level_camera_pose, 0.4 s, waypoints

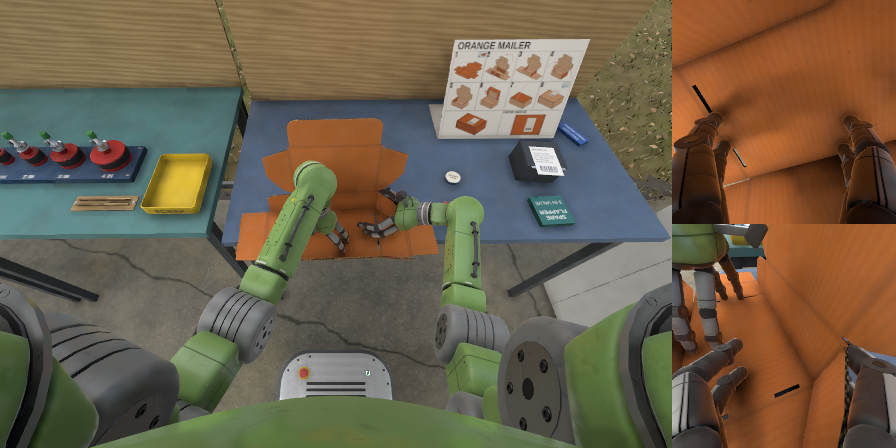R 98 697 442, -81 48 33, 34 -9 94, 90, tips 18 -53 147, 18 53 146, -18 53 147, -18 -53 147. L -47 724 369, -1 100 -2, 95 0 -32, 126, tips 19 74 147, 18 -76 146, -18 -73 148, -18 74 146. Base. Head 0 60. Camera 1519, 0 87 50, 100 0 0
R525674360419548533534491594090t500500500i500500500m500500500r500500500 L488681342499600498595500468126t500500500i500500500m500500500r500500500 B500500500 E500500

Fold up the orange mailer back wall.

R524677359421549537532481593072t500500499i500489501m500501499 L488684342500600495595498468119t501498501i500511504m500500499 E501500
